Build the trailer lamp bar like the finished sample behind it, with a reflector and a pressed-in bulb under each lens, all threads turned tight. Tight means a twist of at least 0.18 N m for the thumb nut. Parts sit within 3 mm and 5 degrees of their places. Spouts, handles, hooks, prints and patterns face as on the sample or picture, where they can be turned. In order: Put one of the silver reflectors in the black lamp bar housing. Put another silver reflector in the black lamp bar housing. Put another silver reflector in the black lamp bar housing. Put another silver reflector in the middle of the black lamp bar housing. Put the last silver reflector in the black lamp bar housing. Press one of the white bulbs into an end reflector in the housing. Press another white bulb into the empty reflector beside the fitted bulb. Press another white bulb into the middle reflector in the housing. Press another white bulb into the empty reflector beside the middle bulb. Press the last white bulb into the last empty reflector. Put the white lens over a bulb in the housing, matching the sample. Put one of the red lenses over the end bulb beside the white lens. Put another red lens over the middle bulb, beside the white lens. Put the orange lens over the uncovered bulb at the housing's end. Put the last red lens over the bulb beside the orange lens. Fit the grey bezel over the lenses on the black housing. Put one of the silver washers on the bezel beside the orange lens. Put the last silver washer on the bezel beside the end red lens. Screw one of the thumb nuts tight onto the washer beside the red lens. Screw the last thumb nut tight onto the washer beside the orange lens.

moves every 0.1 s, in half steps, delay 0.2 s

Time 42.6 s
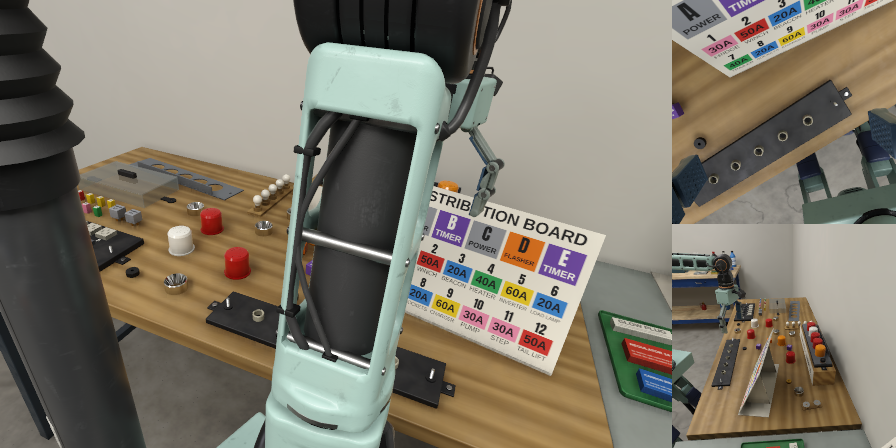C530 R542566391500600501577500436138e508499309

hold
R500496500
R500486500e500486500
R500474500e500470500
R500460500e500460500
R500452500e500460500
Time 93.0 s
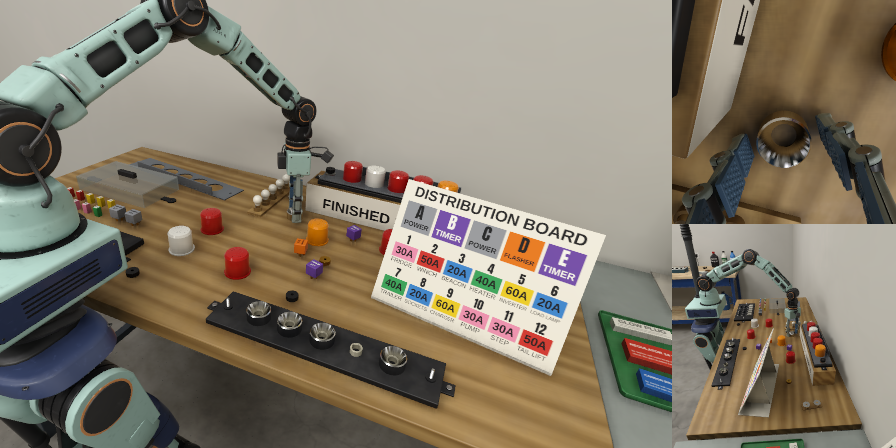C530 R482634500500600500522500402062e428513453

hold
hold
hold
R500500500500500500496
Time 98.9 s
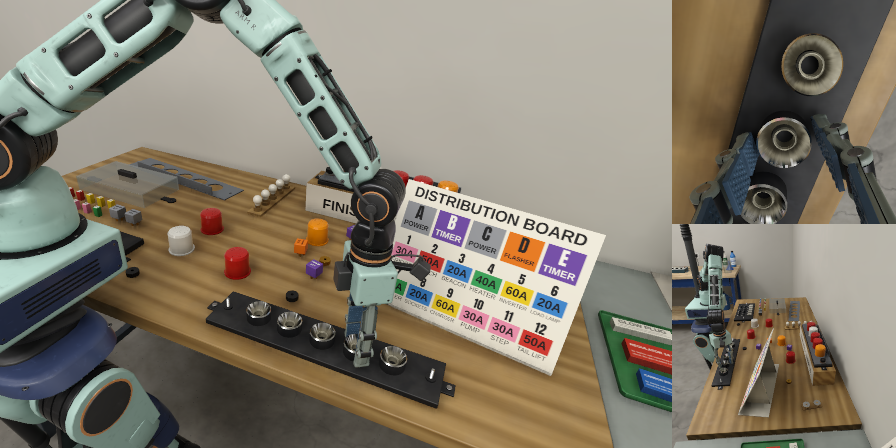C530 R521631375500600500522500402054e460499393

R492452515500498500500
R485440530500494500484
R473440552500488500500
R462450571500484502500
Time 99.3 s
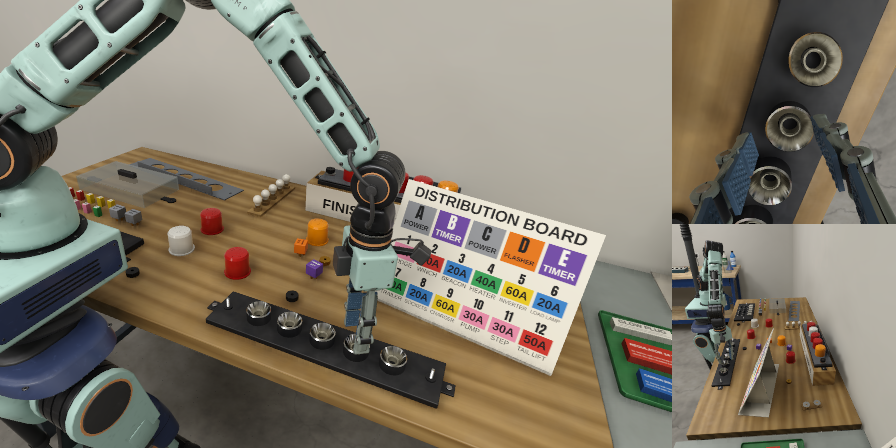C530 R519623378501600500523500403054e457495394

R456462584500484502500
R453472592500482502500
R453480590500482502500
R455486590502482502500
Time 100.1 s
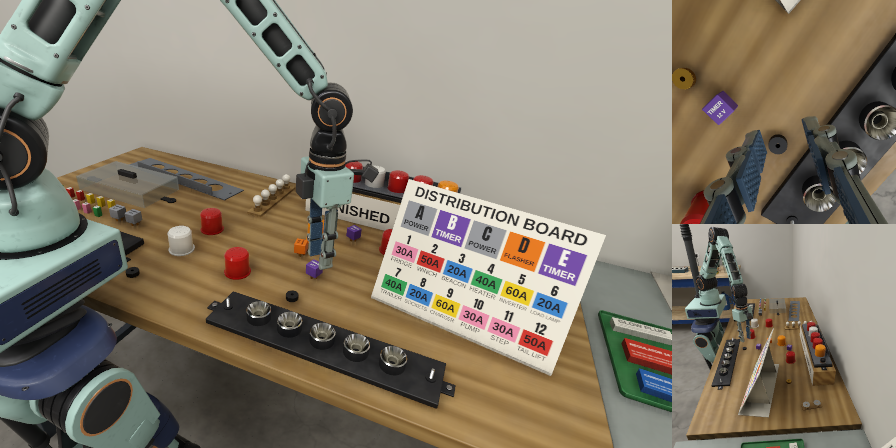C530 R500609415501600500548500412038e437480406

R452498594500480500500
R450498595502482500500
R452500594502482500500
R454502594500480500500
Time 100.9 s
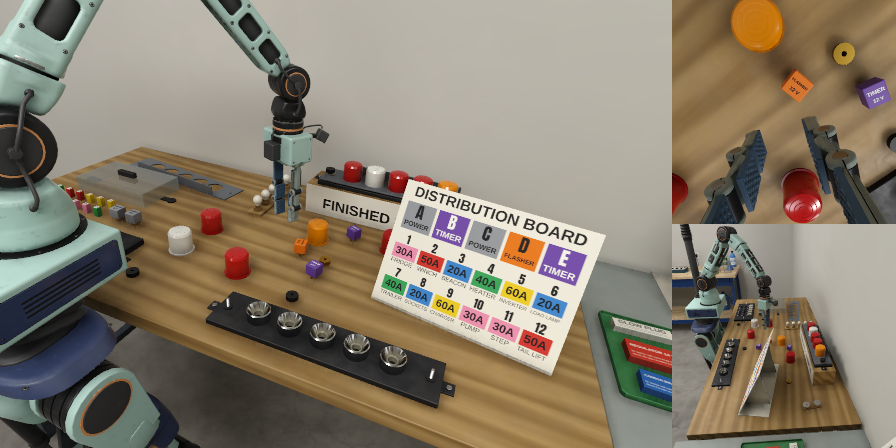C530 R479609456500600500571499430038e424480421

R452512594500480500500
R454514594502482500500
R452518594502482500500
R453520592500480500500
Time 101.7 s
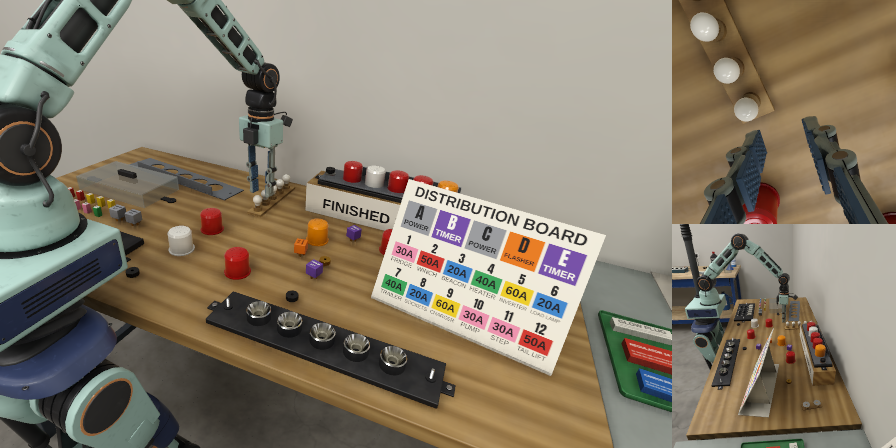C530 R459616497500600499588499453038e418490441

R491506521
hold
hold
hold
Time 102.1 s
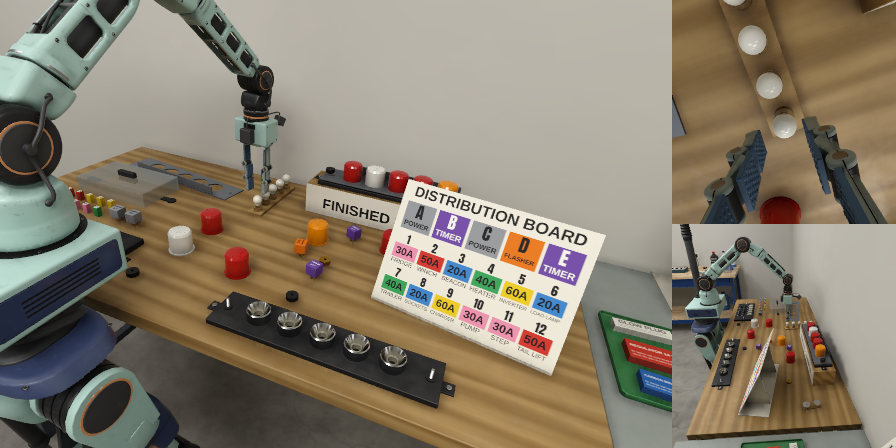C530 R455618505500600500591500458038e417495446

R500508498
R500518498
R500530500
R500536500
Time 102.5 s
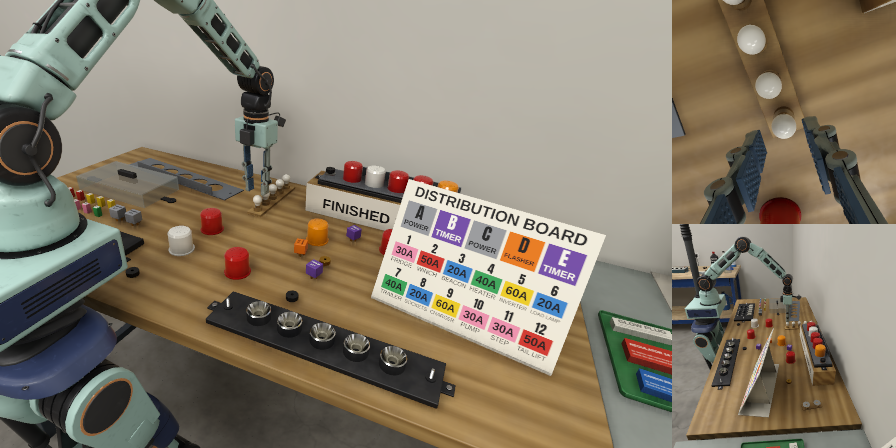C530 R455619504500600500590500457038e417495446

R500532500
R500522500
R500510500
hold
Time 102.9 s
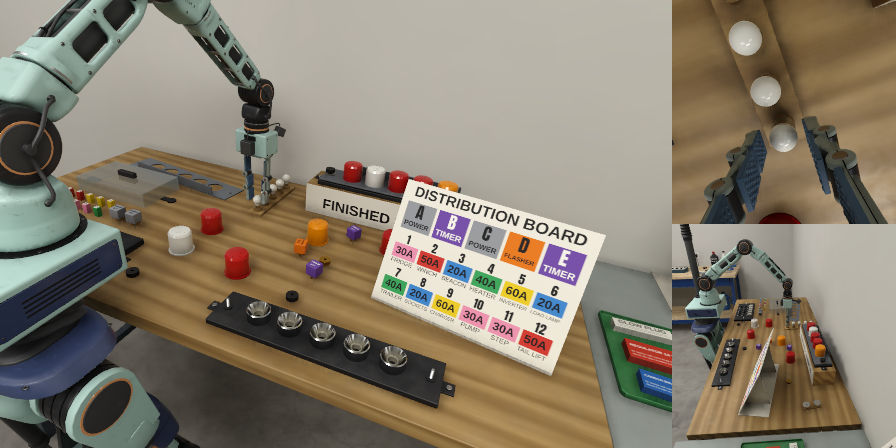C530 R455625504500600500590500457038e418499448

hold
R500500500500500500474
hold
hold
hold
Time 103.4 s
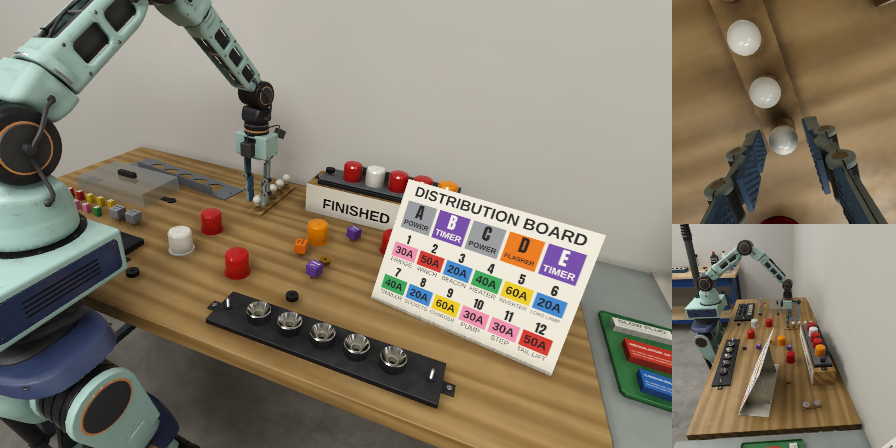C530 R455627504500600500590500457036e419499448

hold
hold
hold
hold
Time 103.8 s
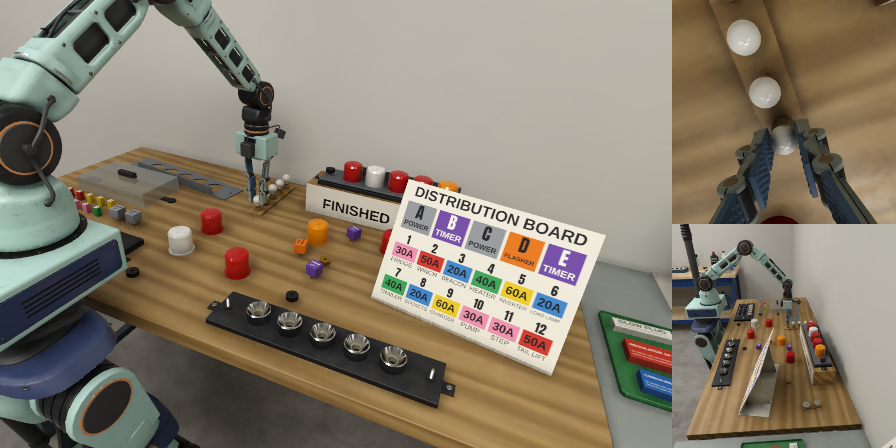C530 R455627504500600500590500457023e419499448

R500484500
R500468498
R506450491
R513444480
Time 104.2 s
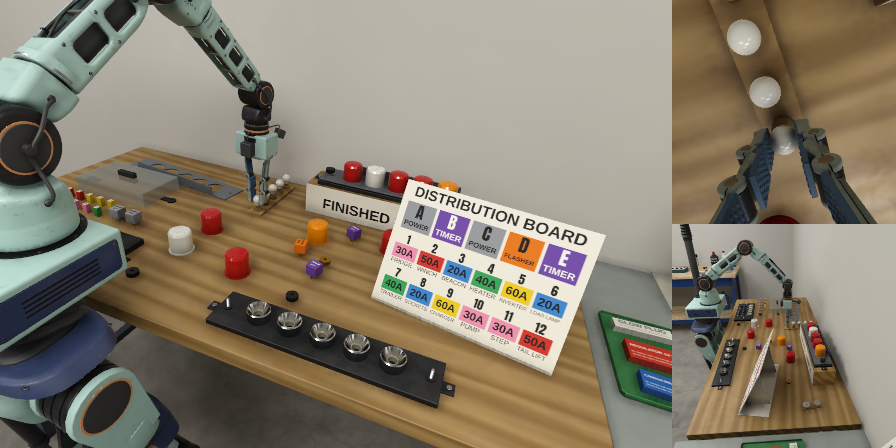C530 R455627504500600500590500457023e419499448

R527444458
R541450434
R552462417
R554472414
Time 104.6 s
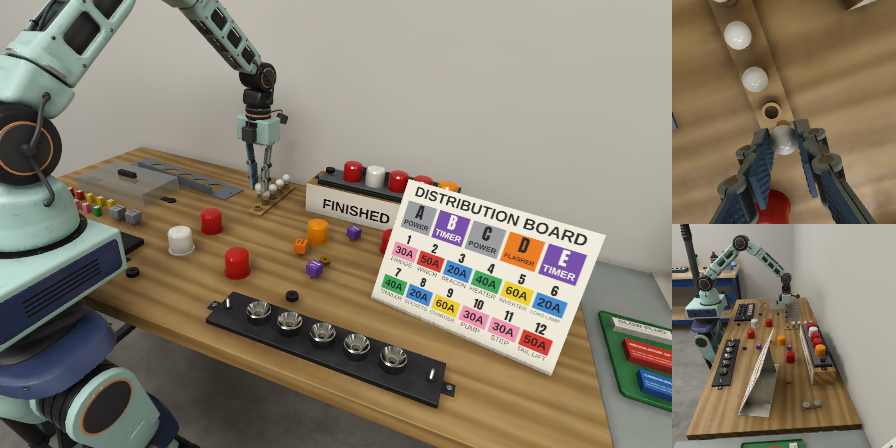C530 R458614500500600500590500457023e418491441

R554480416
R555486412
R555490412
R555490412
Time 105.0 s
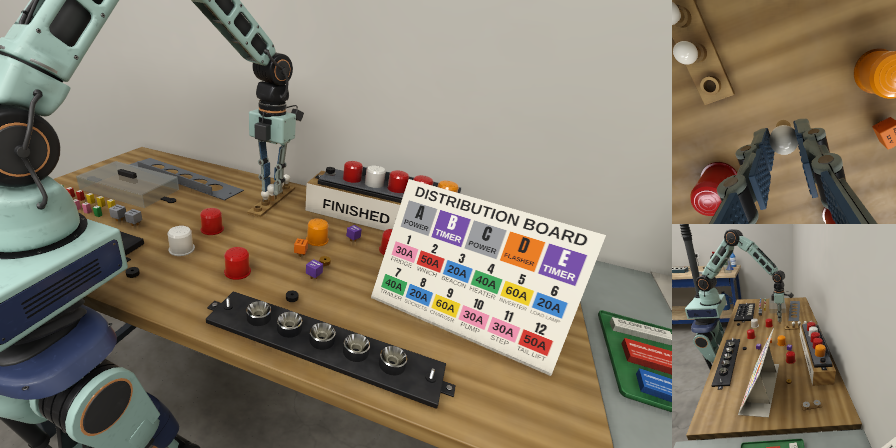C530 R470607481500600500590500457023e422484430

R555492412
R554496414
R557498412500500500500
R557498412
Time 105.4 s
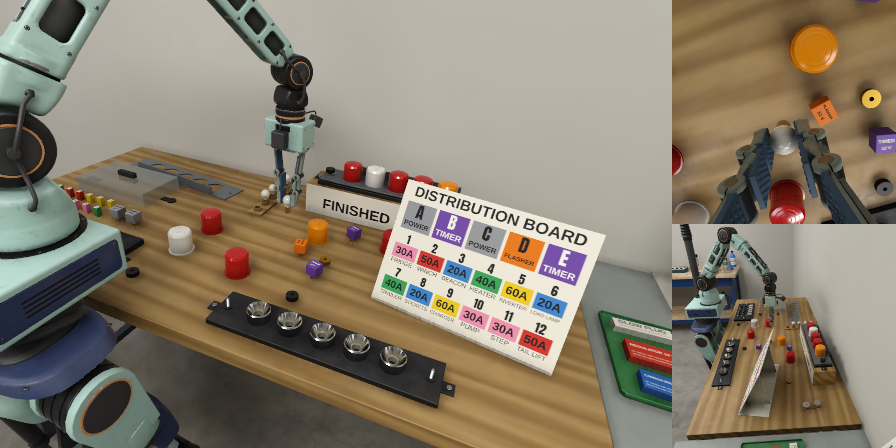C530 R482605461500600500590500457023e426480421

R555498410
R555500410
R556502414
R556504414
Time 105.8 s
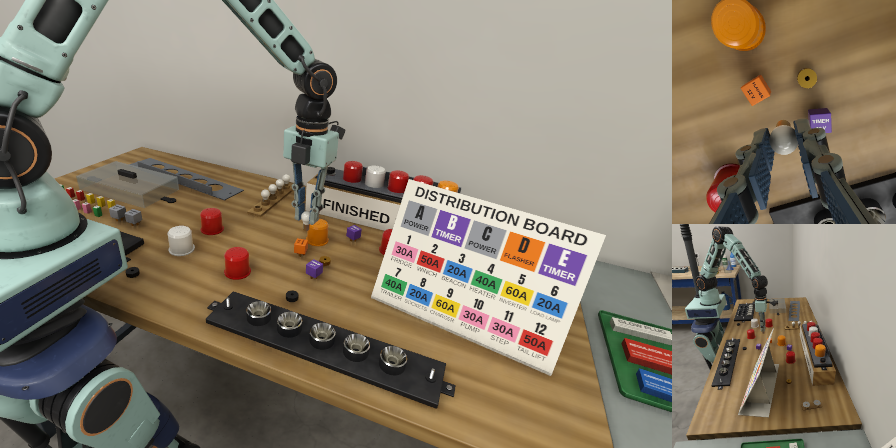C530 R495605441500600500590500457023e432480412

R555506412
R555508410
R557512412
R556516414
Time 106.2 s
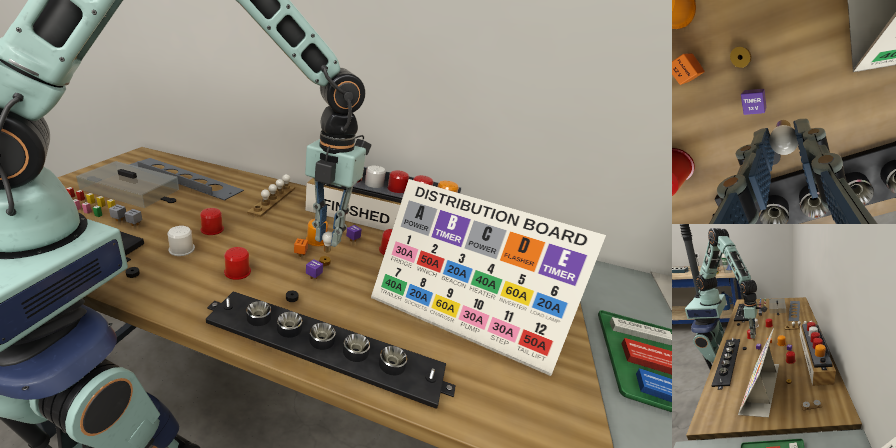C530 R507605421500600500590500457023e439482405

R557518412
R554518414
R554522414
R554524416
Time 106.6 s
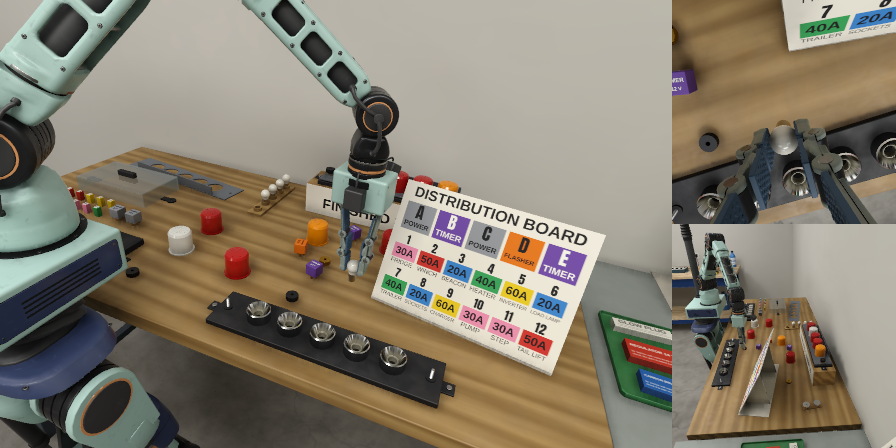C530 R520609401500600500591500458023e449487398

R552528419
R546526428500500498500
R536522443
R524516461
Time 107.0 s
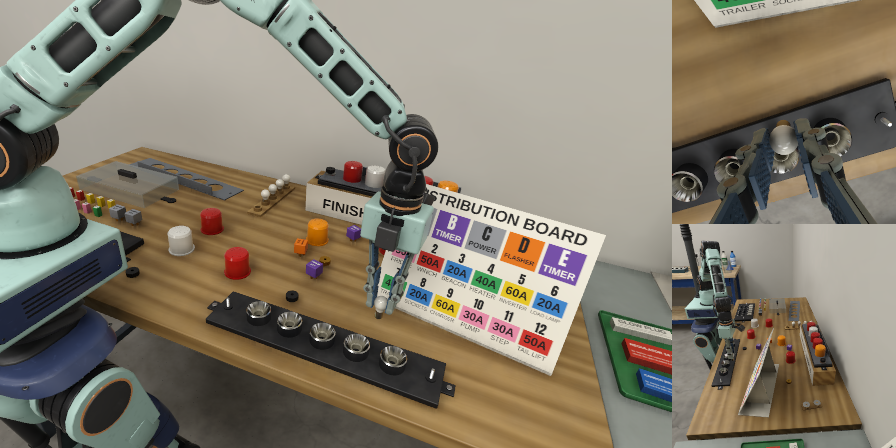C530 R531614382499600500591500457023e458496389

R511508482
hold
hold
hold
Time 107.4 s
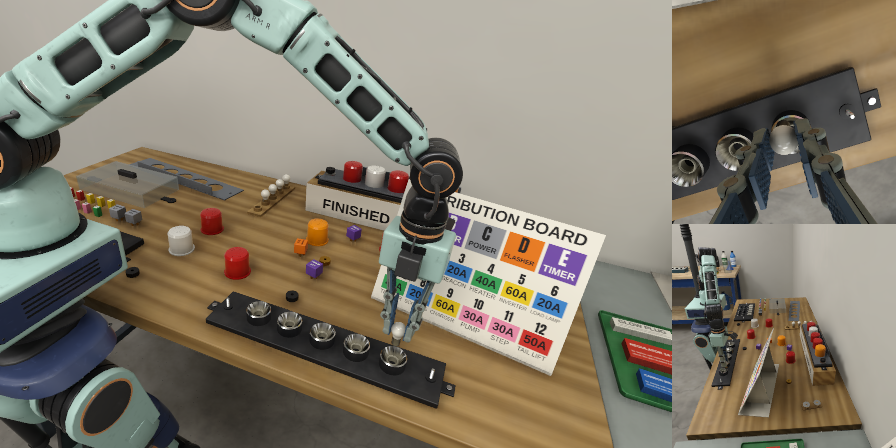C530 R537618373500600500591500458023e463501384

R498500489
R495504481
R495514481
R496524487
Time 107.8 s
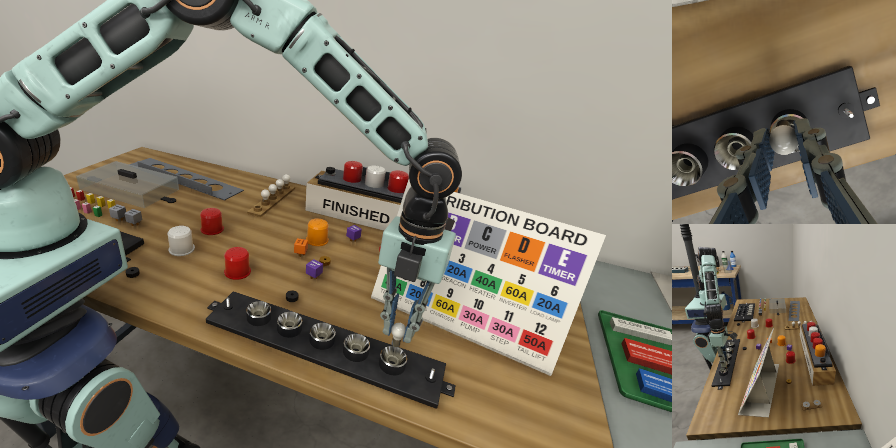C530 R537618372500600500591500458023e463501384

R499526494
R500522498
R500518500
R500520500
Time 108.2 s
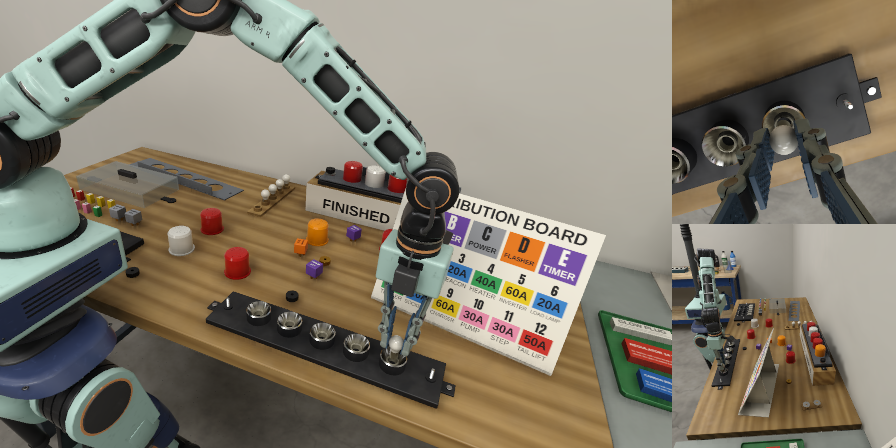C530 R536622369500600500591500458023e464503382

R500520500
R500520500
R500524500
R500530500
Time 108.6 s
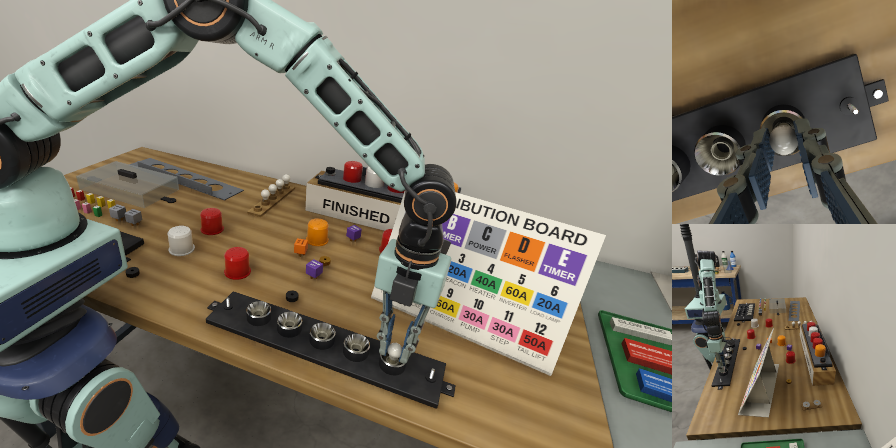C530 R536626369500600500591500458023e465505382

hold
R500532500
hold
hold
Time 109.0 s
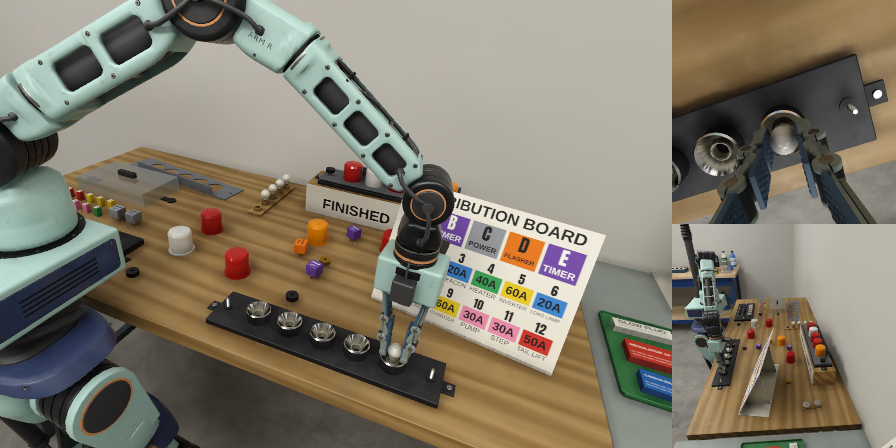C530 R536626369501600500591499458023e465505382

R502512500
R500498500
R500496500
hold
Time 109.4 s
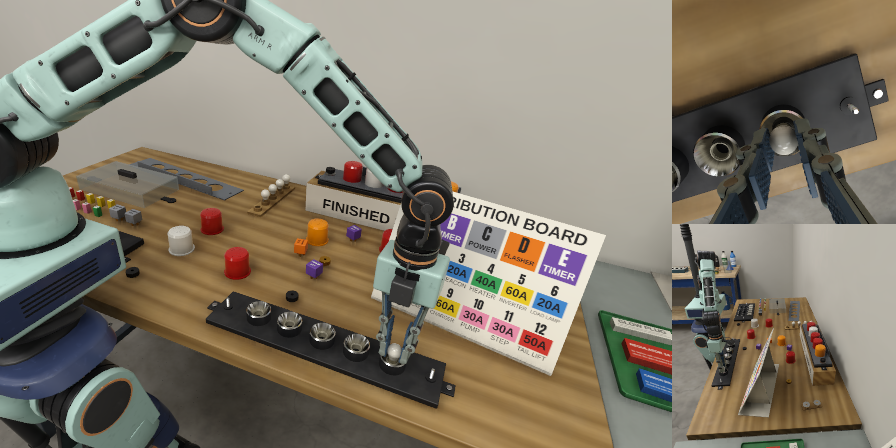C530 R536626369501600500591499458023e465505382

hold
R502496500502500502510
hold
hold
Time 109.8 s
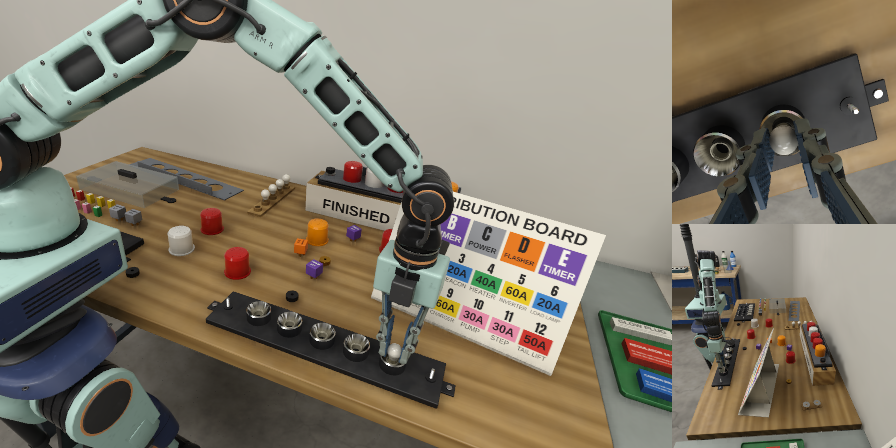C530 R536626369501600500591499458023e465504382

hold
hold
R498500500
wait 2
R500486500e496494510
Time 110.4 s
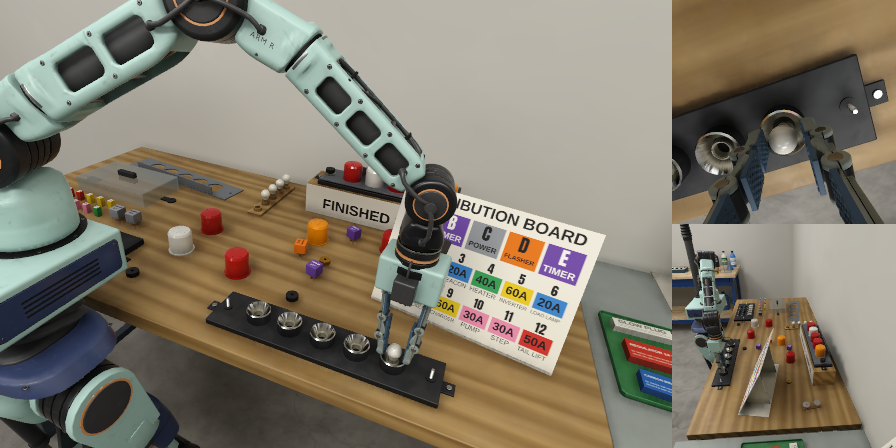C530 R536625369500600500591500458033e465505381

R500470502
R491456517
R480454533498500500505
R468456560
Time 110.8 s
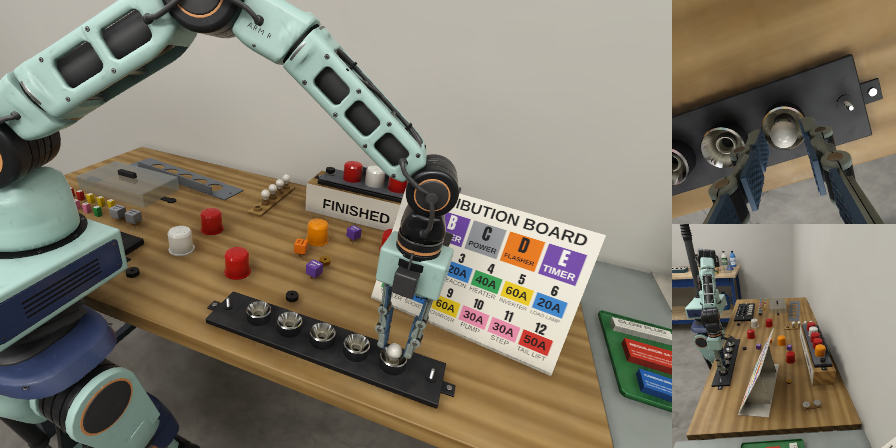C530 R536621369500600500591500458033e464503383

R456466582
R452474594
R448482595
R449488593
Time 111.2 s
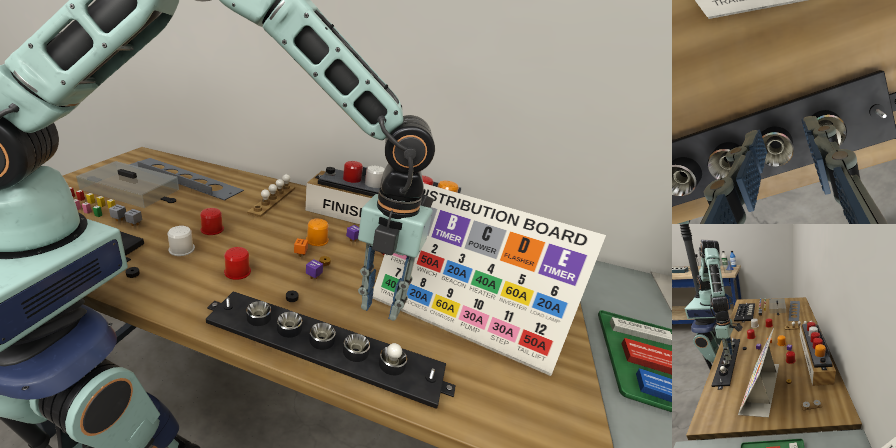C530 R528612384501600500591499457038e456493390

R451490593
R450492597
R450494597
R446496599
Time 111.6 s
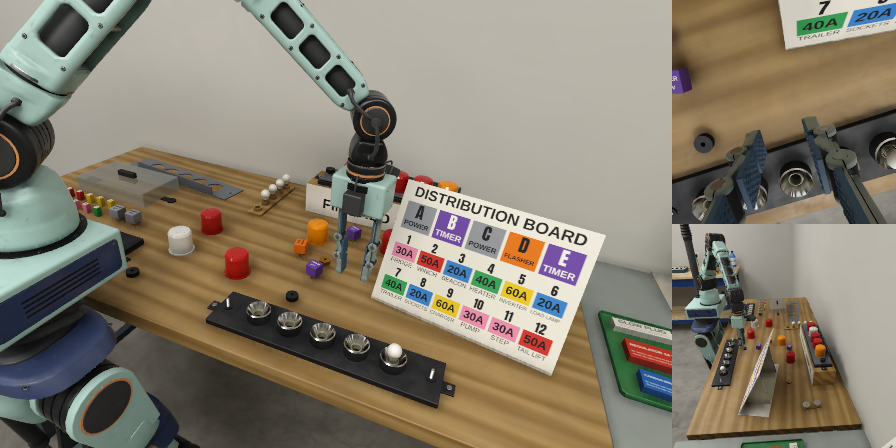C530 R517609405501600500591499458038e447486399

R448496597
R450498595
R451498593
R451498593
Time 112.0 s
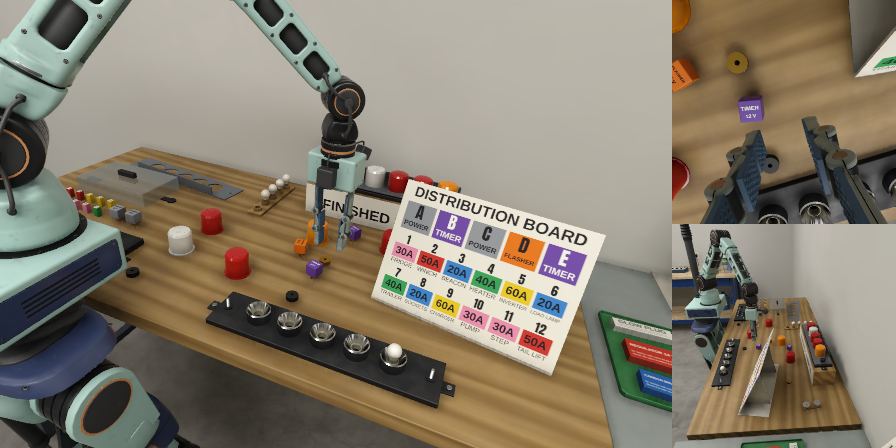C530 R505608427501600500590499457038e440483408

R448500597
R448502597
R448504597
R450506595
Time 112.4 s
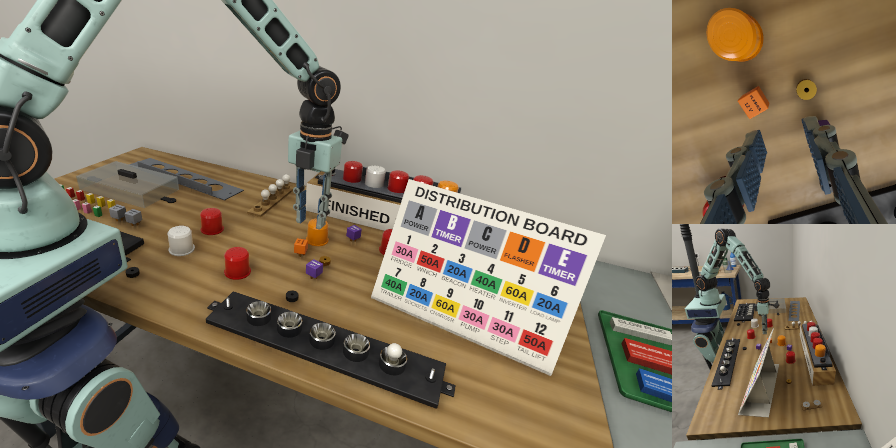C530 R494608448500600500590500457038e434482416

R450508595
R450508595500500500500
R450510595
R450512595
